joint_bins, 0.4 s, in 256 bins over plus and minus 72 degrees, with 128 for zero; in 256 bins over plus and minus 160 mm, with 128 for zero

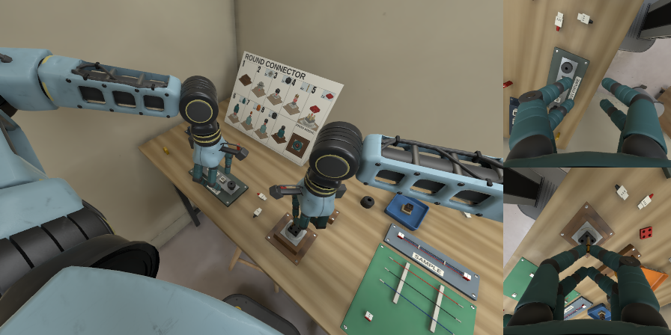R joints 96 17 -94 109 94 -86 62, 359 17 932, 0 0 -100, 87 50 0, 1, tips 19 -7 132, 19 10 131, -19 6 130, -19 -5 130. L joints -32 114 32 132 104 -75 60, 356 262 948, 0 0 -100, -99 -11 0, 40, tips 18 28 131, 19 -28 131, -19 -28 131, -19 28 131. Torso joints 660. Base. Camera 122 37 1356, 57 29 -77, 45 -89 0

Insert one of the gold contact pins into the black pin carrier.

127 128 128 128 128 128 128 0 128 128 128 128 128 128 128 128 128 128 128 128 128 128 128 128 128 128 128 89 128 128 128 128 128 128 128 128 128 128 128 128 128 128 128 128
